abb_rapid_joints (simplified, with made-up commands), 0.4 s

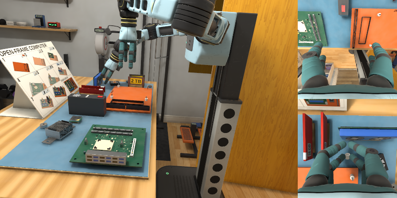R joints 81 29 -100 92 -126 66 -18, 576 -95 65, 46 -1 -89, 1 -100 1, 3, tips 19 -10 131, 19 9 131, -19 12 132, -19 -12 132. L joints 105 68 -92 122 102 -98 145, 394 249 243, 0 0 -100, 0 -100 0, 112, tips 19 66 131, 19 -66 131, -19 -66 131, -19 66 131. Torso joints 746. Base. Camera 294 1067 396, 1 -94 -35, -100 -3 6
T_ROB_R: MoveAbsJ [80.9,29.4,-100.0,91.9,-126.1,66.0,-17.6], v10, fine, tool0;
T_ROB_R: g_MoveTo 2.5;
T_ROB_R: Set_thumb [18.8,-9.7,131.0];
T_ROB_R: Set_index [18.6,9.0,130.6];
T_ROB_R: Set_middle [-18.6,12.3,132.3];
T_ROB_R: Set_ring [-18.6,-12.1,132.3];
T_ROB_L: MoveAbsJ [105.4,67.7,-91.6,121.9,101.8,-97.6,144.9], v10, fine, tool0;
T_ROB_L: g_MoveTo 111.7;
T_ROB_L: Set_thumb [18.6,66.1,131.0];
T_ROB_L: Set_index [18.6,-66.1,131.0];
T_ROB_L: Set_middle [-18.6,-66.1,131.0];
T_ROB_L: Set_ring [-18.6,66.1,131.0];
Set_torso [746.4];
Set_base [0.0,0.0,0.0];

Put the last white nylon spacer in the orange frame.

T_ROB_R: MoveAbsJ [76.7,30.9,-108.8,103.2,-164.0,66.4,10.0], v150, fine, tool0;
T_ROB_R: g_MoveTo 3.0;
T_ROB_R: Set_thumb [18.8,-9.9,131.0];
T_ROB_R: Set_index [18.6,9.3,130.6];
T_ROB_R: Set_middle [-18.6,0.7,127.3];
T_ROB_R: Set_ring [-18.6,-1.1,127.3];
T_ROB_L: MoveAbsJ [105.3,67.7,-91.7,121.9,101.6,-97.4,144.9], v10, fine, tool0;
Set_torso [747.6];
Set_base [0.0,0.2,0.0];
